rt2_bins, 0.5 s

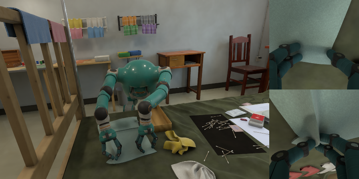R 879 -70 20, 39 31 -87, -38 91 15, 1, tips 0 -6 142, 12 15 144, -12 9 148. L 798 99 20, 9 3 -100, -49 87 -2, 47, tips 0 33 146, 12 -34 147, -12 -30 147. Base. Camera 1486 151 597, -94 -14 -32, -12 99 -6

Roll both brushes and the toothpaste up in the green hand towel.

0 128 128 128 128 128 128 255 128 128 128 128 128 128 128 128 128 128 128 128 128 128 128 204 128 123 127 128 126 128 128 133 128 128 128 128
